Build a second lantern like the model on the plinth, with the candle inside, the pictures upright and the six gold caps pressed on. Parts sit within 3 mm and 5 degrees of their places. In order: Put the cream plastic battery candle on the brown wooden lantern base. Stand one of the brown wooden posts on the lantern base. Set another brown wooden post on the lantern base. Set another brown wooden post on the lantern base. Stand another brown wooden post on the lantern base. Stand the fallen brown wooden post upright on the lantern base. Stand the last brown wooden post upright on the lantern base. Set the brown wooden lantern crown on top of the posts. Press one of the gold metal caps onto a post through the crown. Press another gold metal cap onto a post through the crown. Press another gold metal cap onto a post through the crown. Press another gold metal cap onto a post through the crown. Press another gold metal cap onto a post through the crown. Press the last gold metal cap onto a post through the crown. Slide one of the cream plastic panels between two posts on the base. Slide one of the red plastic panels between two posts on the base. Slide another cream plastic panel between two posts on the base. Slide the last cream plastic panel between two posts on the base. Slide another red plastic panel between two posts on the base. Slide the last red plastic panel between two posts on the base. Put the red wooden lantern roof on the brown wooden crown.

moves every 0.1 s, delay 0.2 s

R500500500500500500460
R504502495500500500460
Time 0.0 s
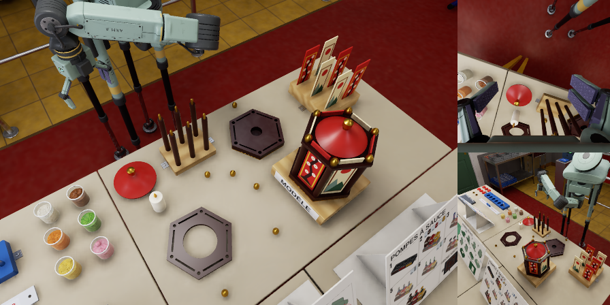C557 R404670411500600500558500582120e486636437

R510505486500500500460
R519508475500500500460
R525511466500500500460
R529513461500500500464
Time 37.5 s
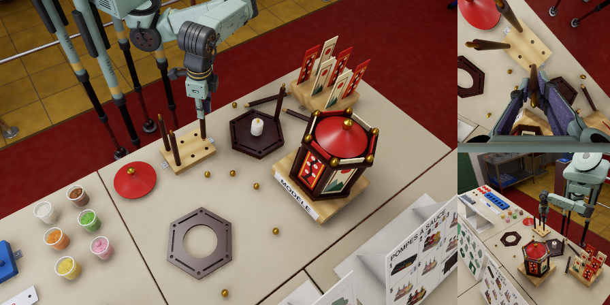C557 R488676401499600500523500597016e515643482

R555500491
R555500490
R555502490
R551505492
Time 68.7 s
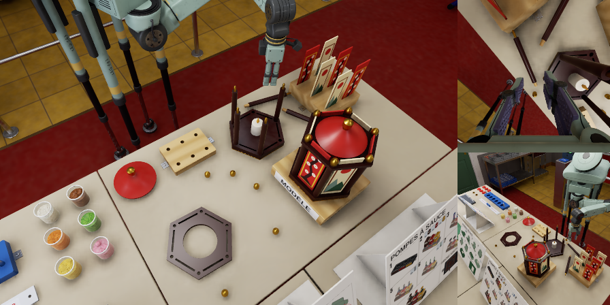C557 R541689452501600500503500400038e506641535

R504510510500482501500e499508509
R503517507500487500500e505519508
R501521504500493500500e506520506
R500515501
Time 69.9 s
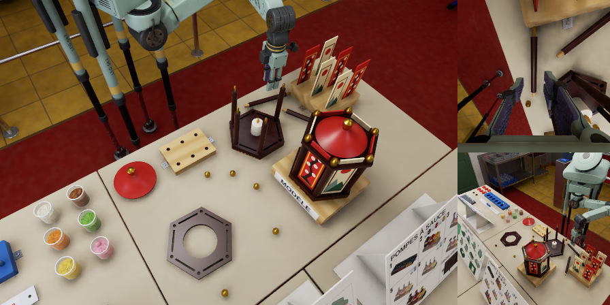C557 R543702458500600500536500407038e506648540

R500524500
R500512500
R500505500
hold
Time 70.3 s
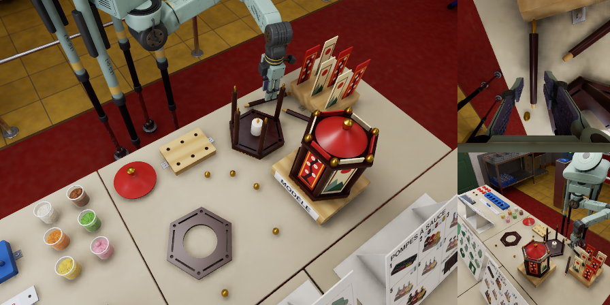C557 R543714458500600500536500407038e508654541

hold
R500507500
R500515500
R500520500
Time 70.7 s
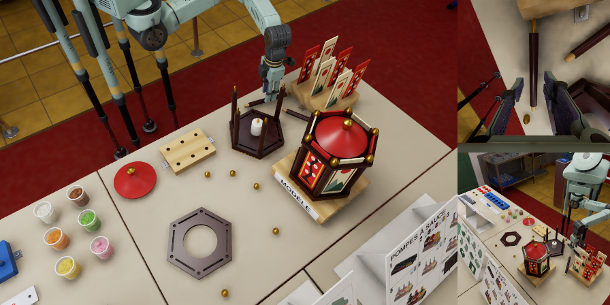C557 R543715458500600500536500407038e508654541

R500518500
R500512500
hold
hold
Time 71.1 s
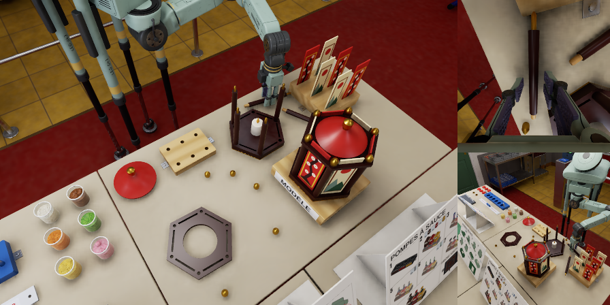C557 R543722458500600500536500407038e509657541

R500501500500500500462
hold
hold
hold
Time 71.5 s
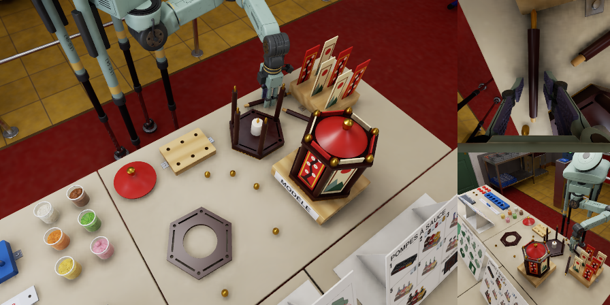C557 R543723458500600500536500407037e509658541

hold
hold
hold
hold
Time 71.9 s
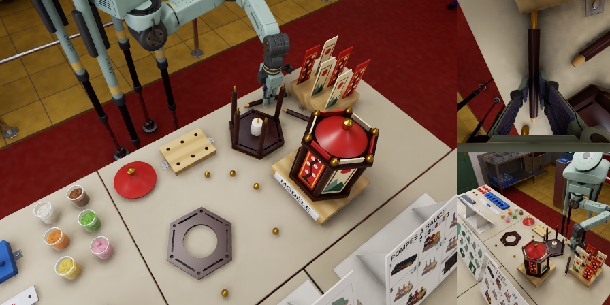C557 R543723457500600500536500407017e509658541

R500488501
R499477501500501499500
R498471500501506496500
R497474499503512493500
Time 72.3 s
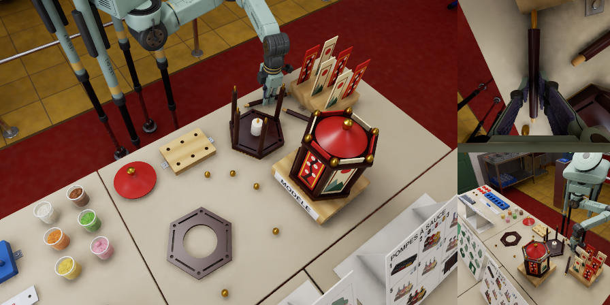C557 R543722458500600500536500407016e508657541

R496483498503515491500
R496490498502516490500
R496495499501516489500
R496495499501516489500e494500509
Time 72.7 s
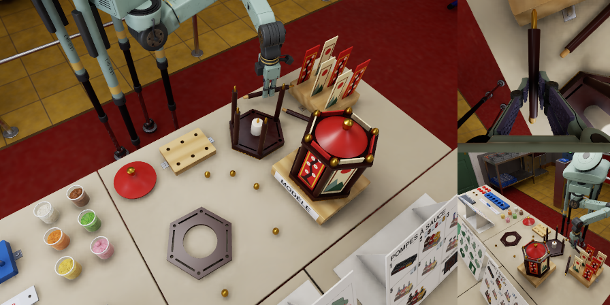C557 R542712457509600502523500403016e506651541

R496495498500516489500e493500510
R496495498500517489500e492500511
R496494498499516489500
R495495498498516490500
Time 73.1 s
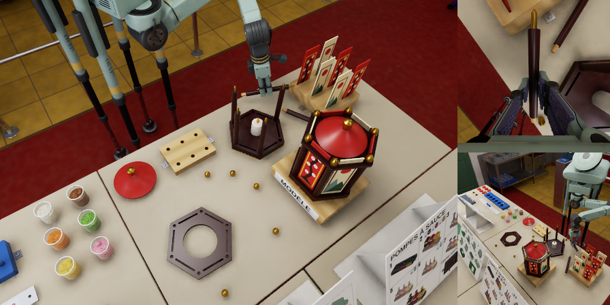C557 R540710457525597499500499400016e503650545

R495495498498516490500
R495495498497517490500
R496495498496516490500
R496495498496516490500
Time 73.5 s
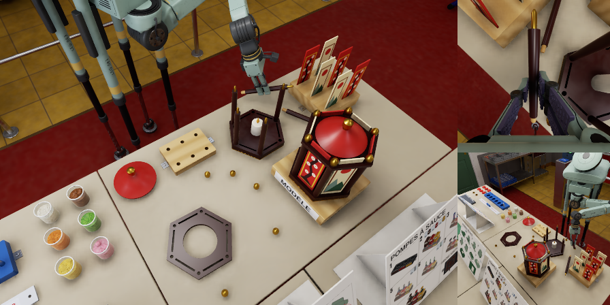C557 R538707456538592490476500403016e499650551

R496495497496516490500
R496495496495516491500
R496495497494517491500
R496495497493517491500
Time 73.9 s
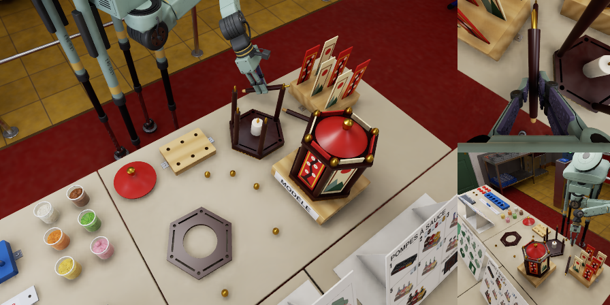C557 R536705455547585475454500411016e493655559

R497494496492516492500
R497494495492516492500
R497495496492517492500
R497495496492517493500
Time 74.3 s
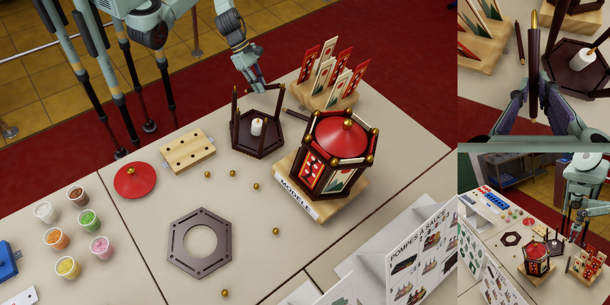C557 R535703453549575456434499425016e486665568

R497495496491516494500
R497494495490516494500
R498494495490517494500
R498494494490517495500
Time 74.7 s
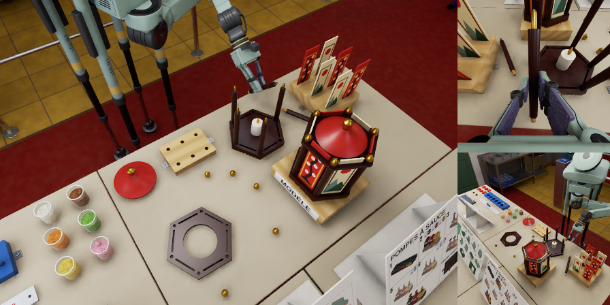C557 R534701451544564437418500442016e478677574

R498495494490517496500
R498495494490516496500
R498494494490516496500
R498494494489517497500
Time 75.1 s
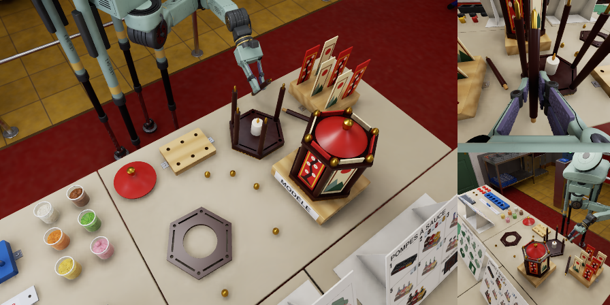C557 R533698449531551420407499464016e473691576

R498495494489517498500
R498495494489517499500
R498494494489516499500
R498494494489516500500
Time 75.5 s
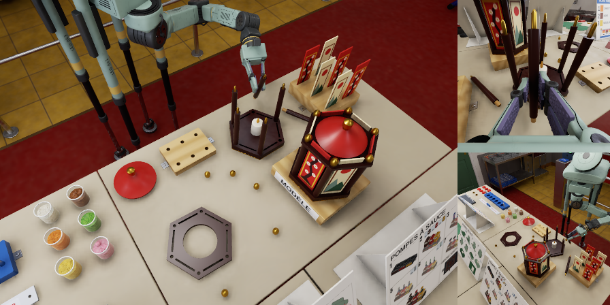C557 R532696447512537408401499487016e474707571

R498494493489517500500
R498495494490516501500
R498494494489516502500
R498495495489516503500
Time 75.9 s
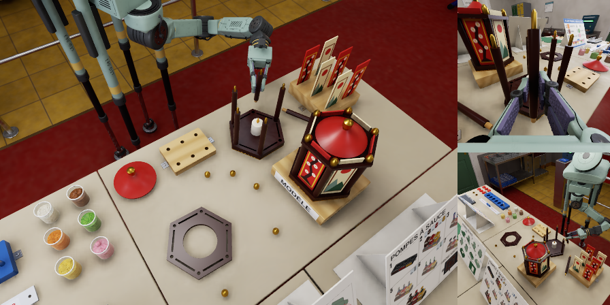C557 R531693444490521403401500510016e479719561

R498497495490517503500
R498500495491515503500
R499509496493511503500
R499517497496505502500
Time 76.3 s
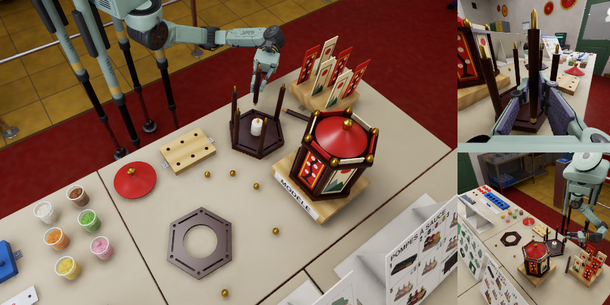C557 R530692442467506406406499534016e486725551

R500514499499502501500
R500506500
hold
hold
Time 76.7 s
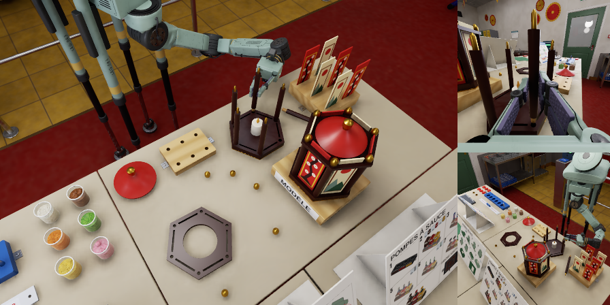C557 R530696441457498410410499543016e487730545

hold
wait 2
R500503500
R500506500
R500507500
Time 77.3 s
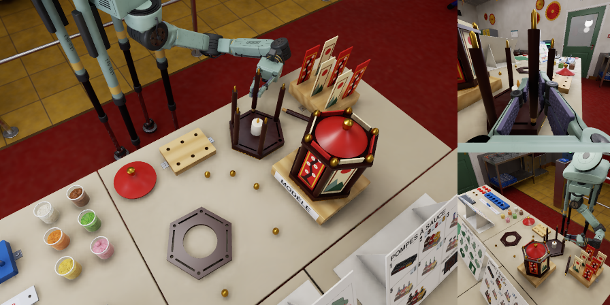C557 R530697441457499410410499543016e488730545

R500507500
hold
R500502500
hold
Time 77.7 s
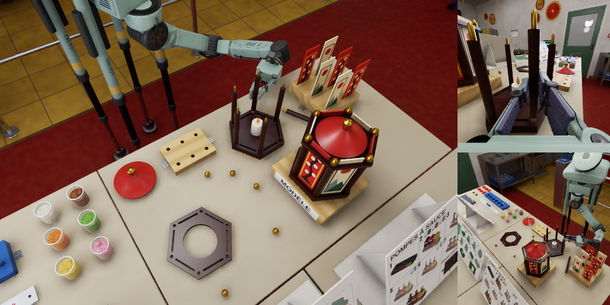C557 R530700441457499410410499543016e487731545

hold
R500503500
R500506500
R500508500
R500508500
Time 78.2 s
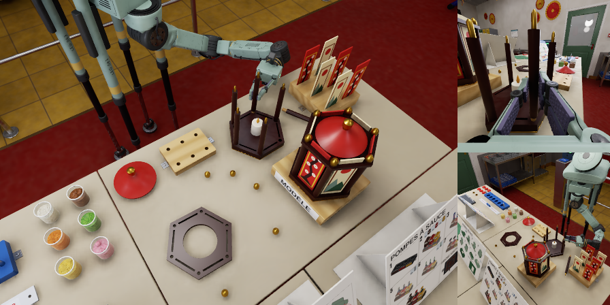C557 R530701441457499410410499543016e486731545

hold
R500502500
hold
hold
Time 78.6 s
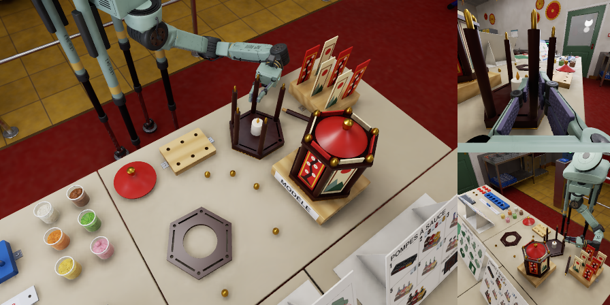C557 R530703441457499410410499543016e485733544

R500501500500500500522
hold
hold
hold
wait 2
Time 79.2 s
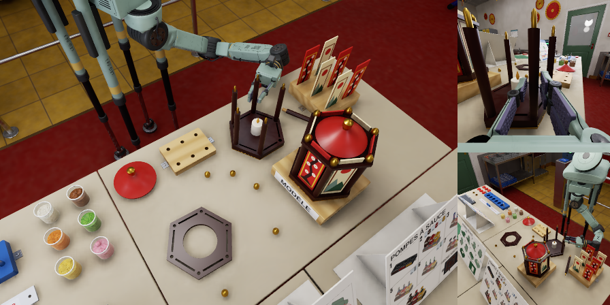C557 R530703441457499410410500543028e485733544

hold
hold
hold
hold
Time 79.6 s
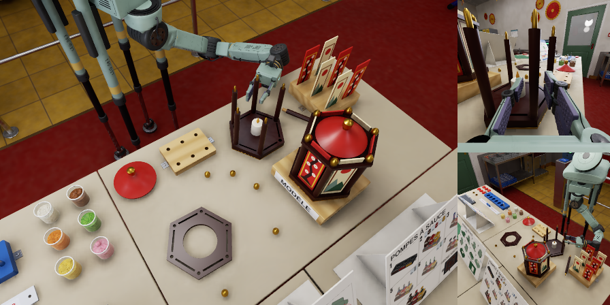C557 R530703441457499410410499543039e485733544

R500488500
R500473500
R500457500
R500448500e519472507
R500444500e520468507
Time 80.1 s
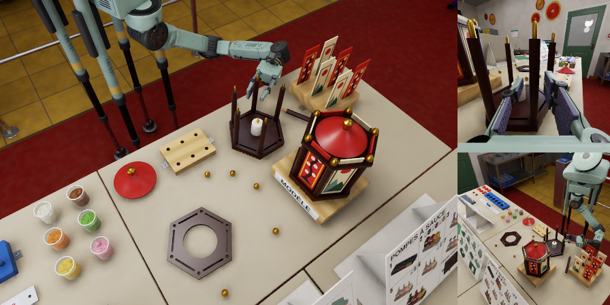C557 R530698441457499410410499543039e487731545

R500444500501500499500e519467505
R500452500504500498500e519462505
R499462499509501496500
R499480499513502493500
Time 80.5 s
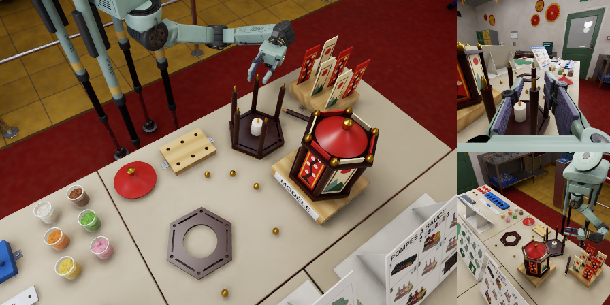C557 R530676441457500410410500543039e495718547

R499493499516502491500
R499500498517502491500
R500501498517501491500
R500501499518502491500
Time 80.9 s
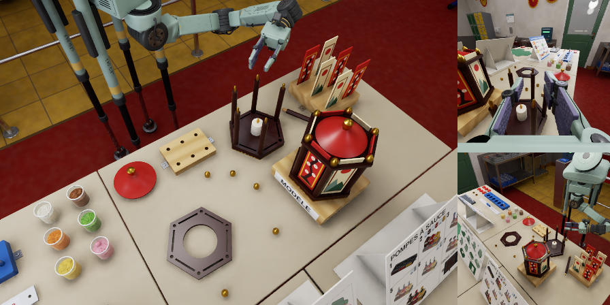C557 R529666441455520413411500546039e502699549

R499501499518502491500
R499501499518502490500
R499501499518502490500
R499501499517502490500
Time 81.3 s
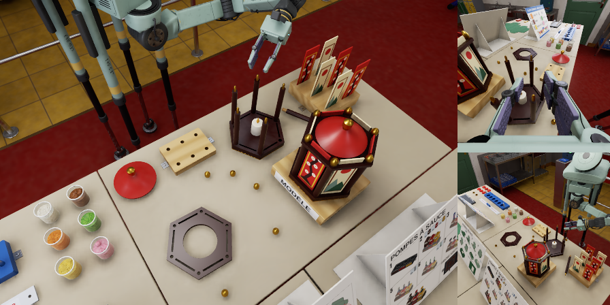C557 R529666440457547423412499548039e506682548

R500500499517502489500
R500500499518502489500e501457487
R499500499518502490500
R499501499518502489500
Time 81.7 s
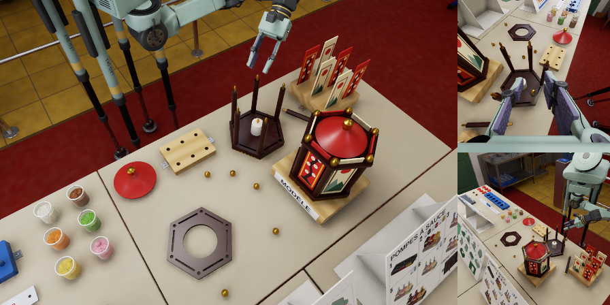C557 R529666440464570438414500550039e508666544

R500500500517502489500
R500500499517502489500
R500500499517502489500
R500499499517502489500
